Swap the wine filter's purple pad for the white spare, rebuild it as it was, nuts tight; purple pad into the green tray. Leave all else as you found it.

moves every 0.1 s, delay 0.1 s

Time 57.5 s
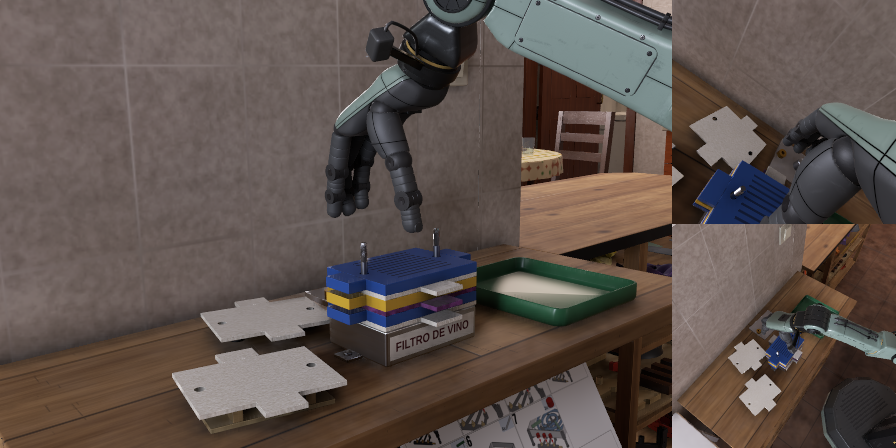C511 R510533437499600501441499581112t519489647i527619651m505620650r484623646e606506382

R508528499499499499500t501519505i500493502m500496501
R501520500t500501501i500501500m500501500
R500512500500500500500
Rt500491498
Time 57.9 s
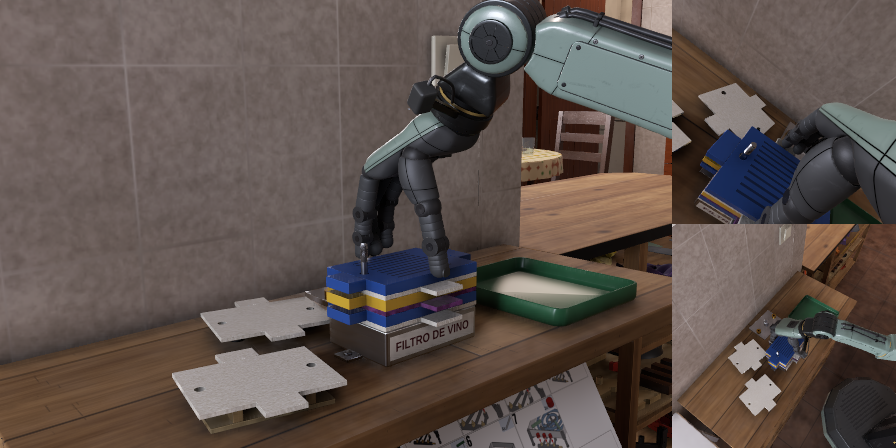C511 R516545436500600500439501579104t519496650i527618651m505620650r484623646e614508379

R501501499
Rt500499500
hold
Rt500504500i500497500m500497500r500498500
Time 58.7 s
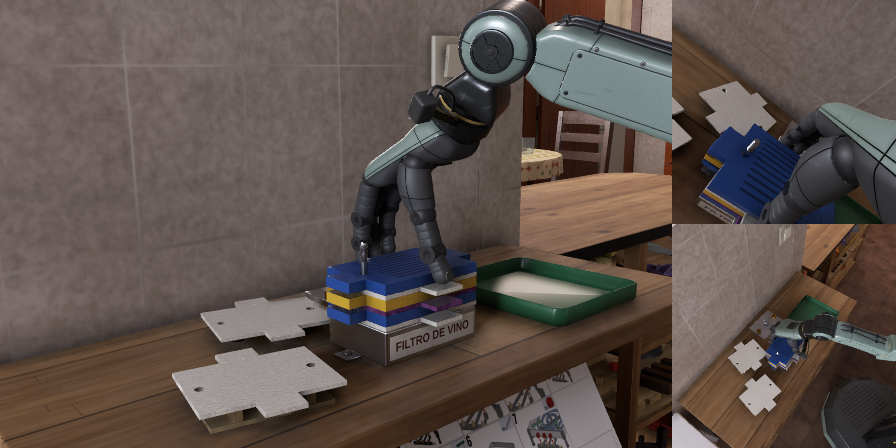C511 R516546436500600500439500579099t519499651i527616650m505617650r484616646e614509379

Rt500502501i500494501m500497500r500495500
Rt500519504i500487502m500494501r500496500
Rt501530503i499484501m500492500r500496500
R500496500t501536501i499482501m500491500r500495500
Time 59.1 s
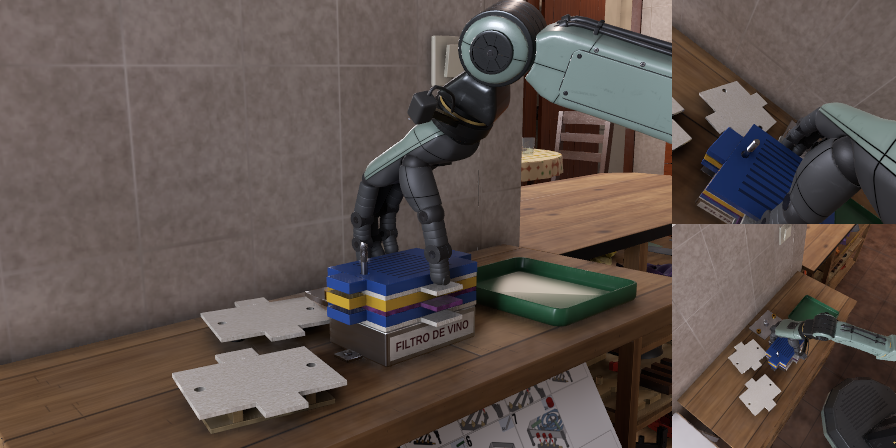C511 R516546436500600500439500579096t519498650i527613651m505614650r484613645e614509379

R500489500t501536501i499481501m500490500
R500481500t501536500i500479501m500489500r500495500
R500473500r501494500
R499470500
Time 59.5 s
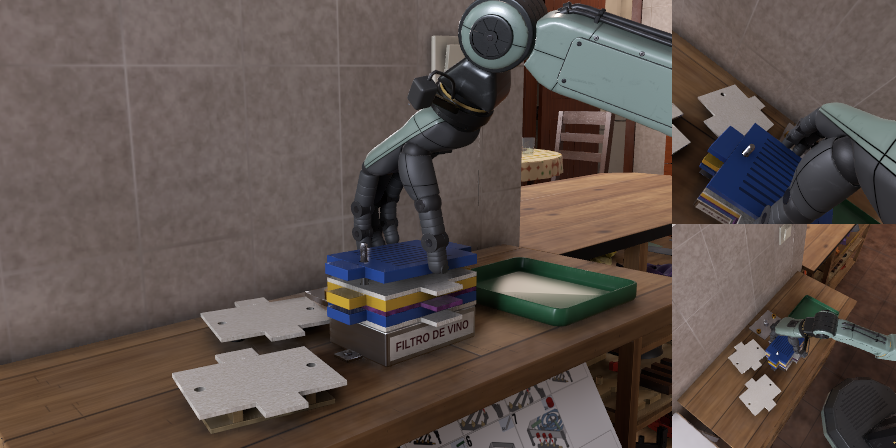C511 R516541436500600500439500579094t520500651i527613650m505614650r483612645e613508380

R498469501
R490473502500501500500
R474482504500504500500i500478501m500488499r499501500
R459493506500506500500
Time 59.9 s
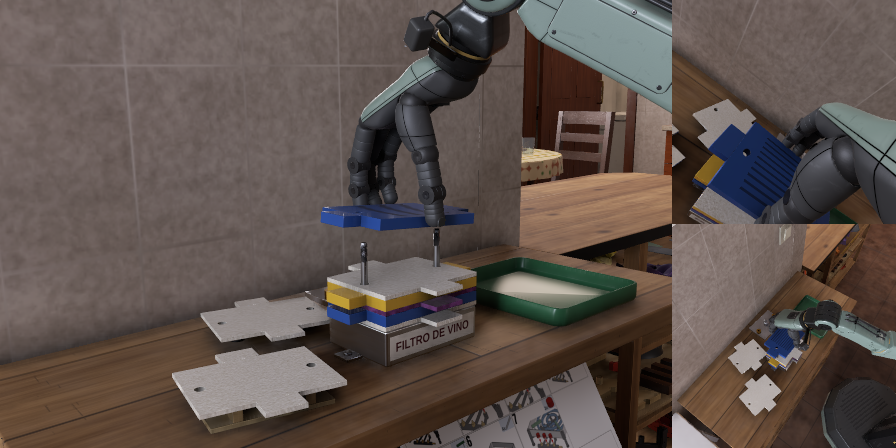C511 R514529436500600500440500580094t520501651i527613650m505614650r484609645e608507382

R452502508500508499500
R451509508500508500500
R454513507501507501500r500499501
R459517507501507501500
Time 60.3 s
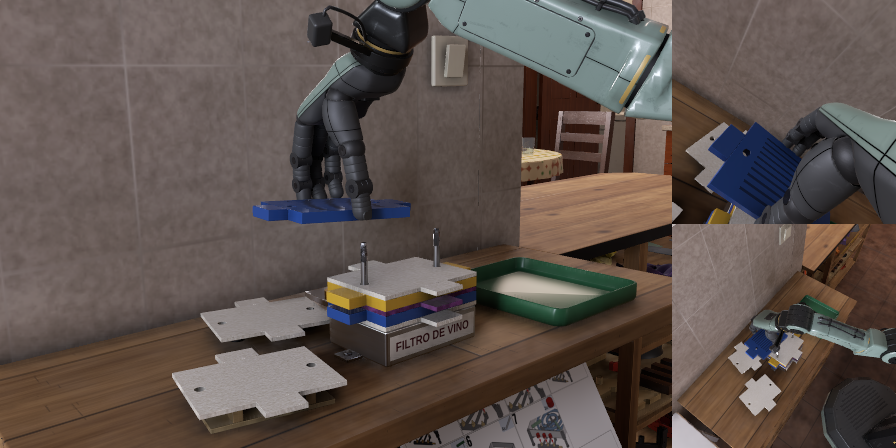C511 R495529440501600499449501586094t520501651i527613650m505614650r484610645e590499387

R465521506500506501500
R469526505500505501500t500536499r500496500
R479530503501503501500
R491531501
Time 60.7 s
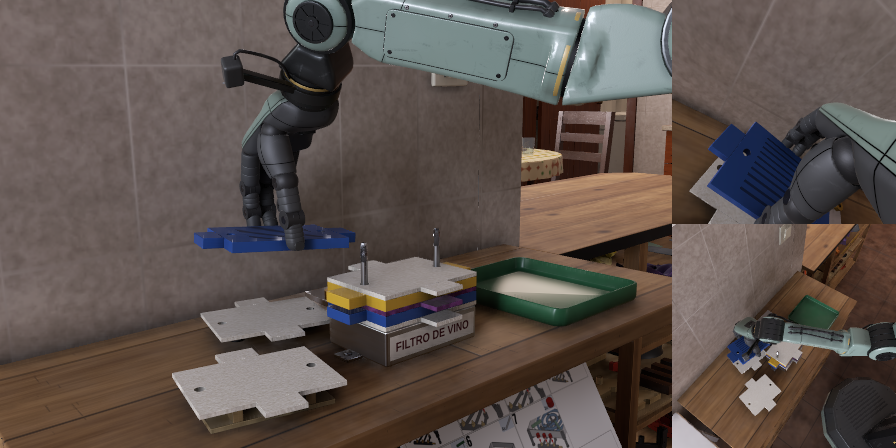C511 R479538443501600499457501590094t519501651i527613650m505614650r484609646e576489390

R499531500r500501500
R501529500r500504500
R502523501
R501515501i499478501r500501500
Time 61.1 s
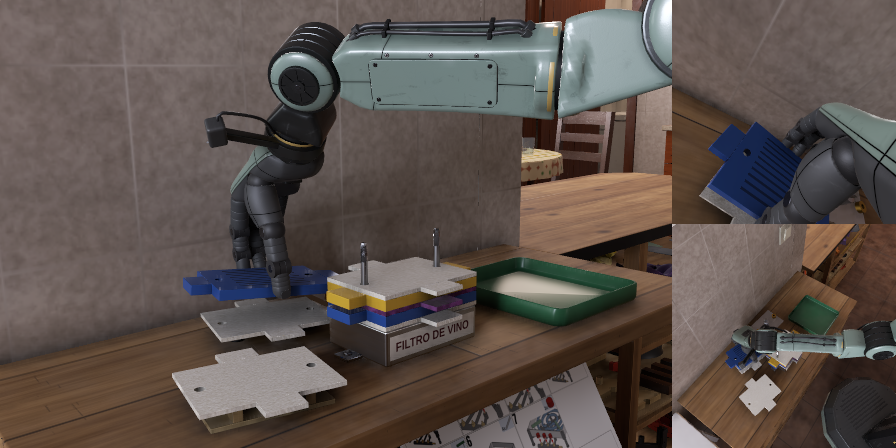C511 R476552444501600500458500591094t519501650i528613650m505614650r484608645e574487390

R500507500r500495500
hold
hold
Rt502536500r500501501
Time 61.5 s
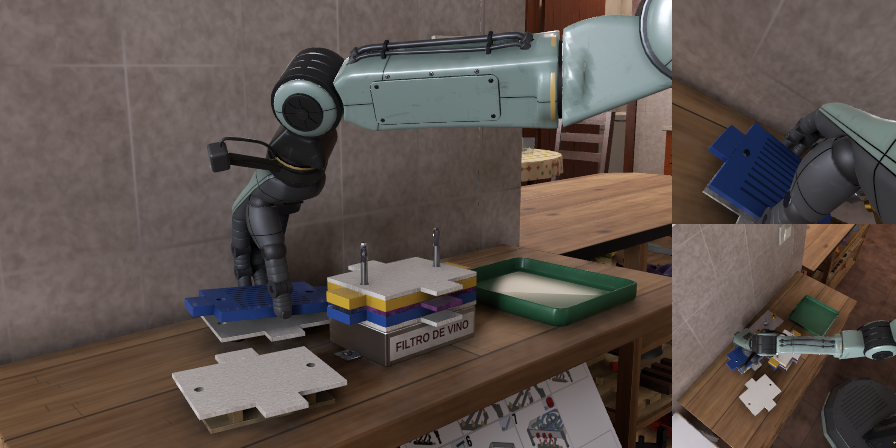C511 R476556444500600500458500591094t519501650i527613650m505614650r484608645e574487391

R501500500r500504500
R501503500
R501506500r500498500
R501507500m501488499r500494501
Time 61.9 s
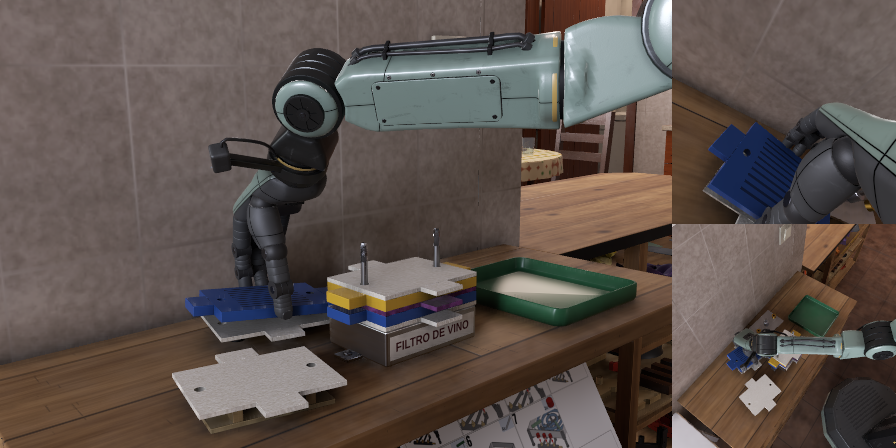C511 R476557444500600500458500591094t519501650i527613650m505614650r484611645e574487391

R501506500
R500503500
hold
hold
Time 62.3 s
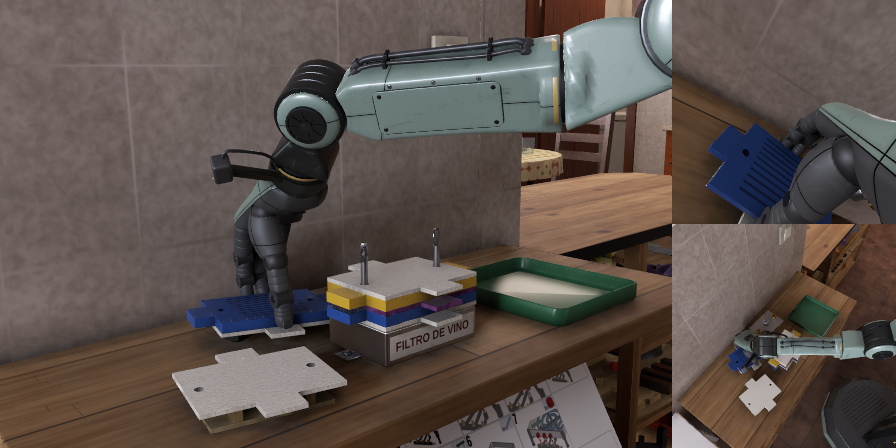C511 R476559444500600500458500591094t520500650i527613650m505613650r483609646e573487391

R501502500t500522501i500487501m500493500r500498500
Rt500504500i500498500m500499500r500499500
Rt500499500i500501500m500501500r500501500
R500501500
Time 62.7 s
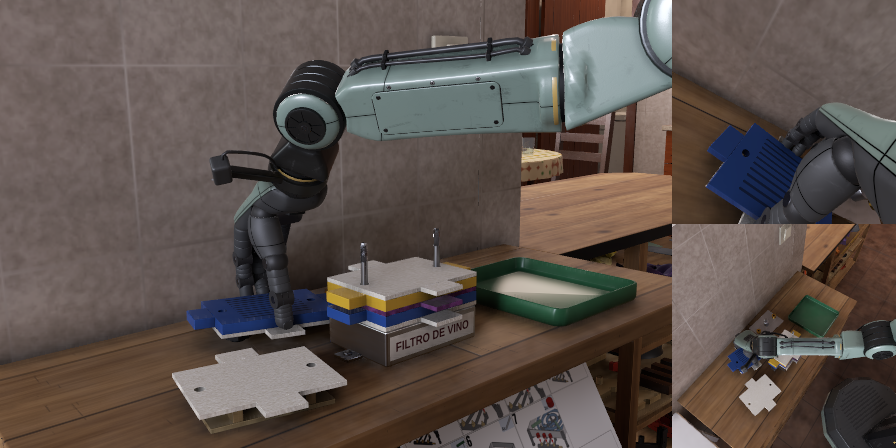C511 R476559444500600500458500591095t520499650i527613650m505614650r484609645e573487391

Rt500500501i500501500m500501500r500502500
R500499500i500501500m500501500r500502500
R500492500t500498499i500504500m500504500r500505500
R501483500t500490497i500510499m500511500r500511500
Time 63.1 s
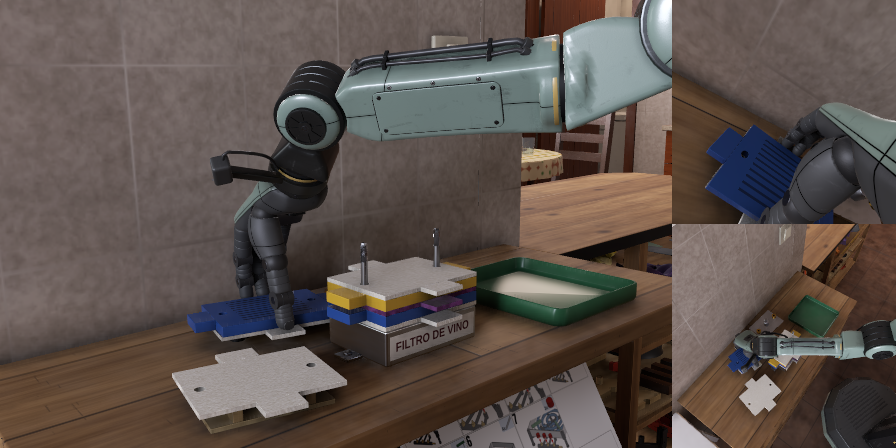C511 R477559444500600500458500591099t520497650i527616650m505615650r483612645e574487390

R502474500t500484494i500512497m500514498r500517499
R506469499t500482493i500512495m500514496r500518496
R513467498500498500500t500485492i500513493m500512493r500513494
R519466497500497500500t502486492i500514492m500511492r500512492
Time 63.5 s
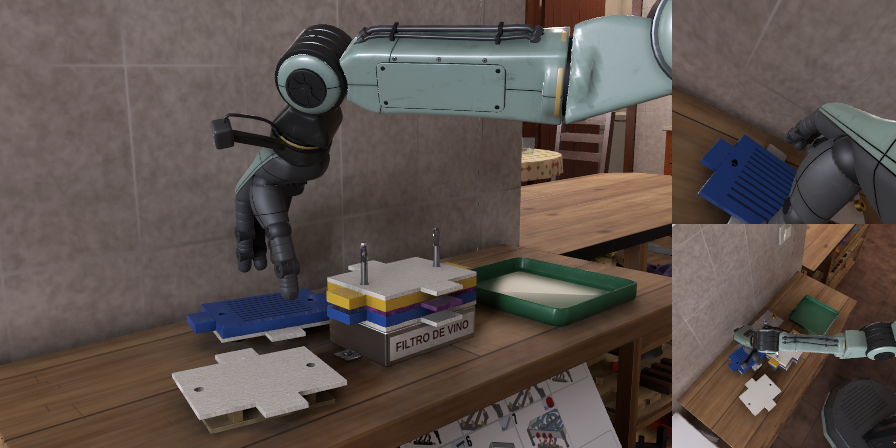C511 R478549444500600500458500591115t520483645i527625649m505629648r483628644e576489390

R525467496499496499500t500487493i500515490m500511492r500511492
R530467495499495499500t498491494i500512491m500510493r501509493
R536473494500494499500t498495497i500507493r500507495
R542483493500493499500t499499499r500504497
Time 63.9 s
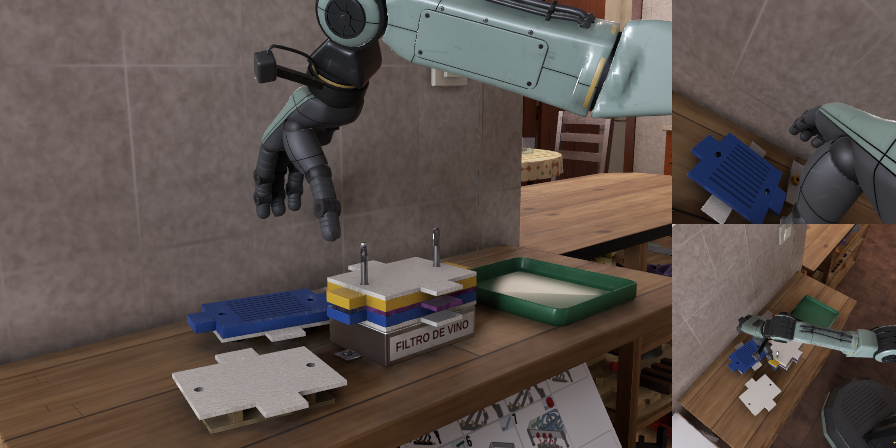C511 R490532441499600500451499587115t520466635i527644638m505644638r484643634e589498387

R546498493499493499500t500501500
R546515493499493499500t500501500
R540527494500494499500
R530533495500495499500
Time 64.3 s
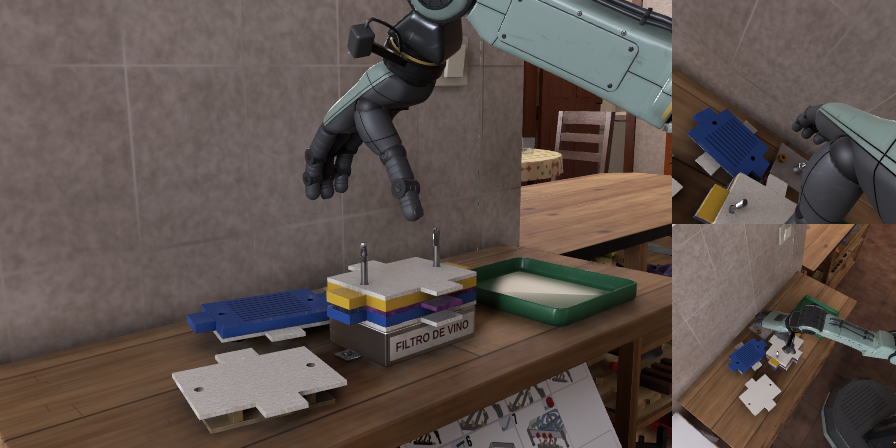C511 R507532437500600500443500582115t518467636i527645635m505646636r484646632e603505383

R518534497500497500500
R508532499
R502526499
R500518500
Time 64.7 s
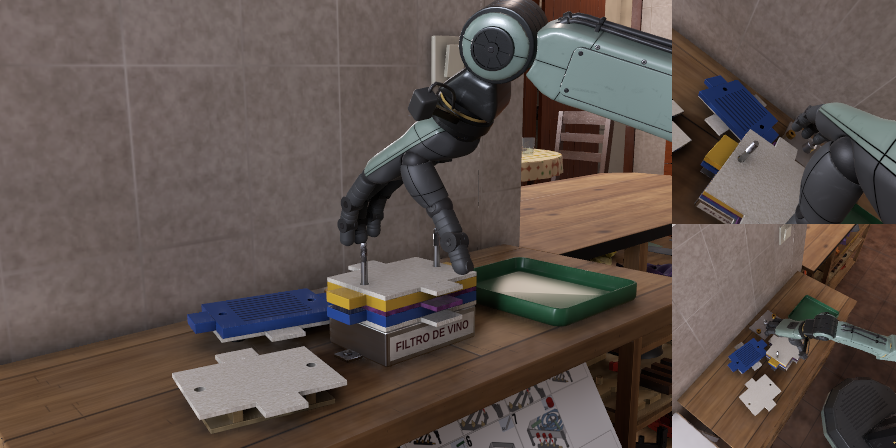C511 R516547436500600500439499579115t518467636i527645635m505646636r484646632e615509379

R500510500
hold
hold
R500500500
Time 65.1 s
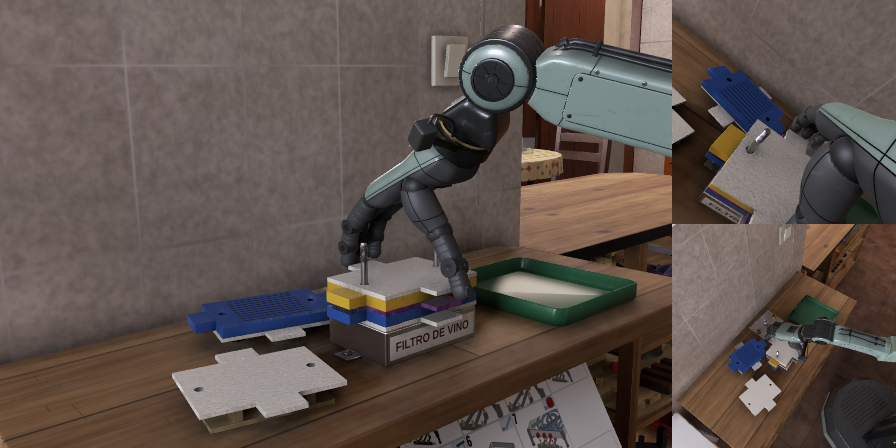C511 R516552436500600500439500579115t518467636i527645635m505646636r484646632e615509379

hold
Rt502503502i500498502m500496503r500497502
Rt502505502i500494505m500494504r500494505
Rt501505502i500494505m500494504r500491507
Rt500504502i500495504m500495504r500496504
Rt500504503i500495504m500496504r500496503
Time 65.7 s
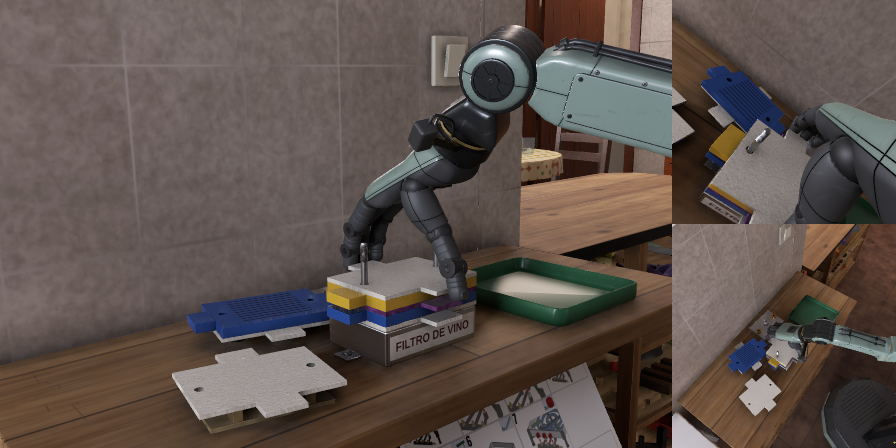C511 R516552436500600500439500580115t520472638i527640640m505641640r484641636e615509379

Rt500504503i500499500m500496503
Rt500504502i500497501m500499499r500495503
Rt500515505i500490503m500496500
R500497500t501526508i500483506m500492501
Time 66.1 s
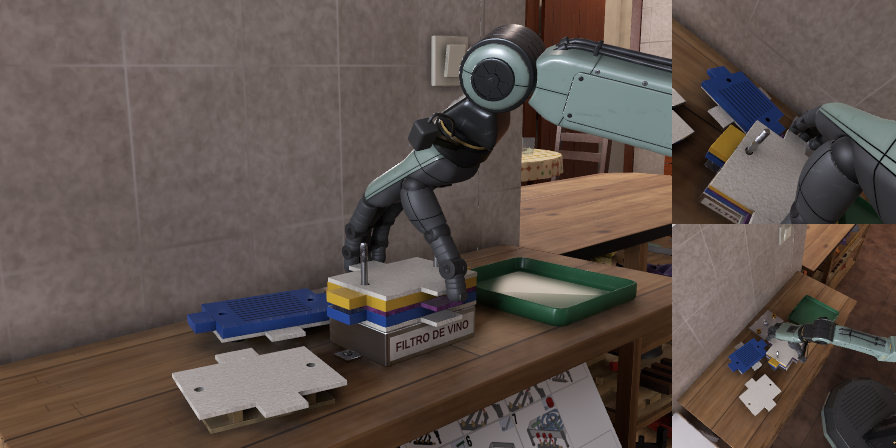C511 R516552436500600500439499580115t519473640i527639641m505638643r484636639e615509379

R500488500t501525507
R500480500i499483506m500490503r500498501
R500474500t501523507
R499471500t500521506i499484506
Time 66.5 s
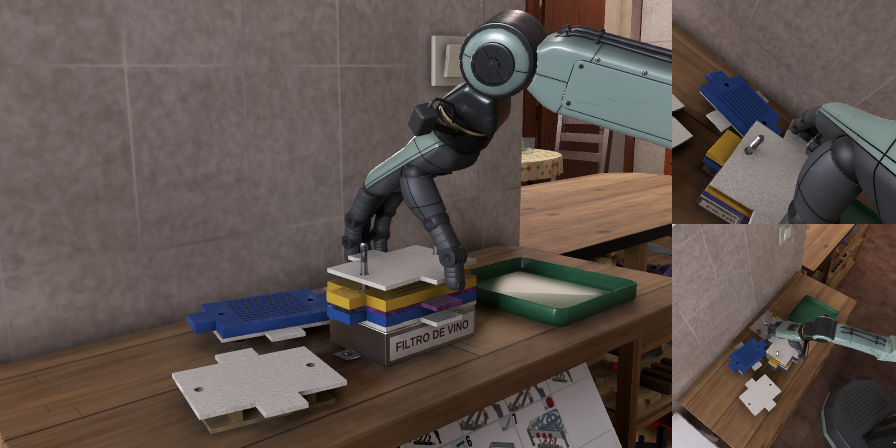C511 R516547436500600500439499580115t520476641i528638641m505638642r484633641e615509379

R499470500t500519506i499485506m500492502
R493472501499501499500t499517505i500487505
R480476503499503499500t499515504i500488504m500493501
R466483506500505500500t499512504i500489504m500494502
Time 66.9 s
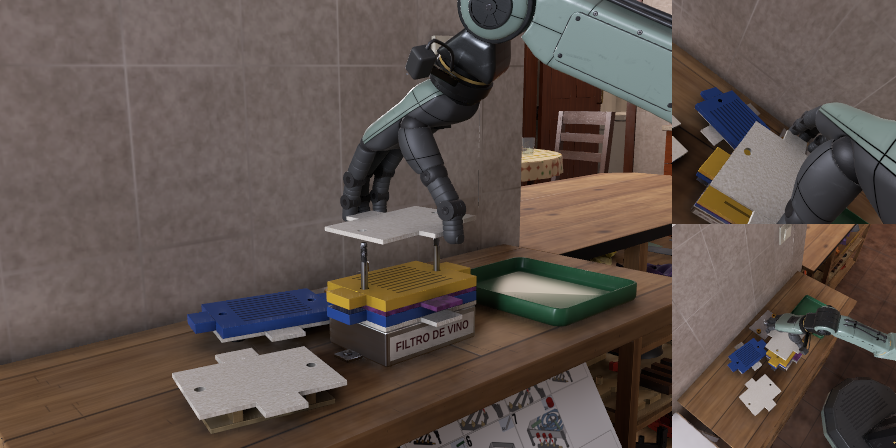C511 R515534436500600500440500580115t520475641i527638642m505637643r484632642e610507381

R455492508500507500500t500510503i499490503m500494501
R451501508500507500500t499508503i499491504
R452509507500507500500t499508502m500494501
R458517507501507500500t499507502
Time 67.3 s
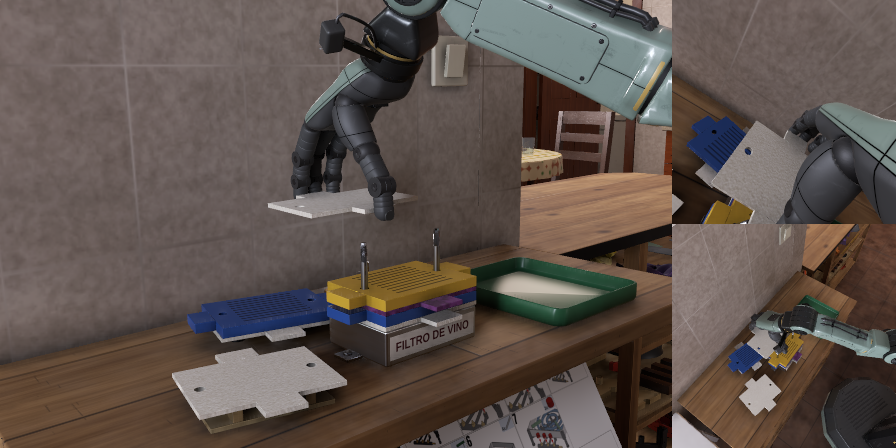C511 R497530439500600499448501585115t520476641i527638641m505638643r484632642e592500386

R465524506501506501500
R470529505501505502500t499505501i500491503
R477533504501504501500
R484535502500502501500t498505501
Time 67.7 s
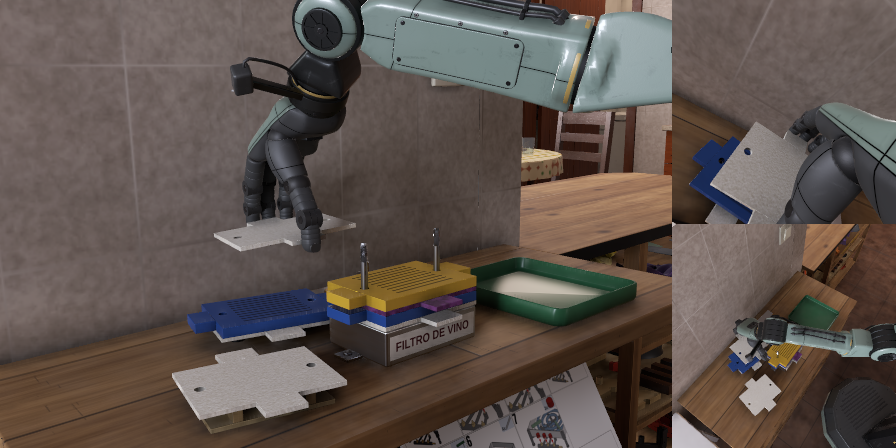C511 R480540443501600500456501590115t520476641i527638642m505638642r484632642e578491389

R492534501500501501500t498507503i500490504m501494502
R499530500t498509503i500489504m501493502
R501521500
R501513500
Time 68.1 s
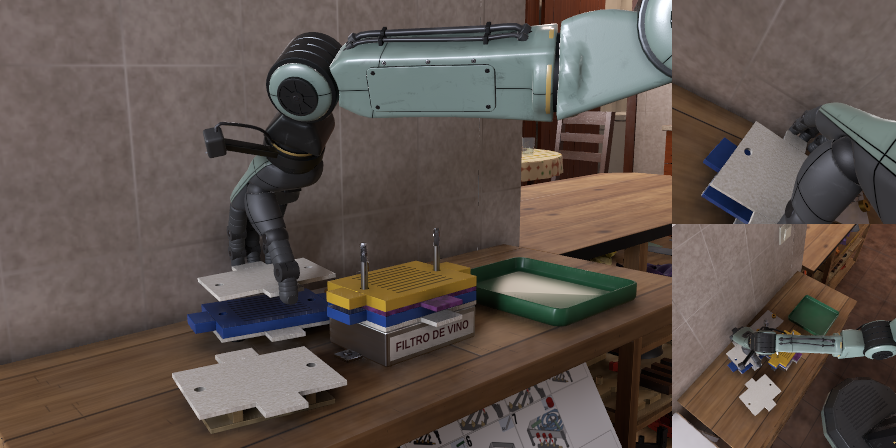C511 R476554444501600500458501591115t519475640i528638642m506638643r484632642e573487391

R500506500t499509503
Ri499491504m500494502
R501501500t500508503
hold
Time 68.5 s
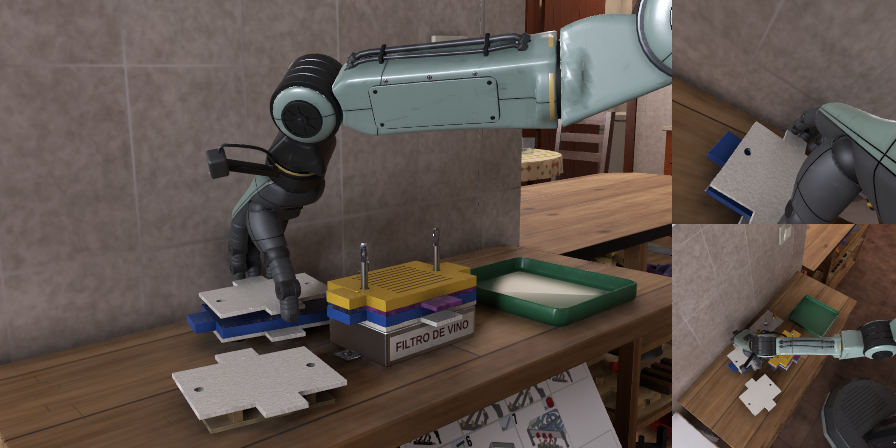C511 R476558444500600500458500591115t519475640i528638642m506638643r484632642e573487391

Rt500507502i499491503m500494501
Rt499506502i500492503m500495501
R500502500t499504501i500493502m500496501
R499505501
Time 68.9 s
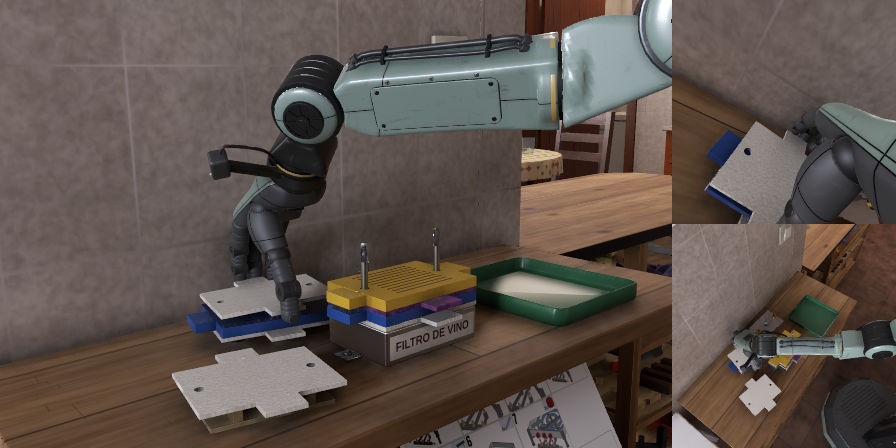C511 R476558444500600500458500591115t520475640i527638642m505638643r484632642e573487391

R499507501
R500507501t499505501i499492503m500495501
R501505500t499506502i499491504m500494501
hold
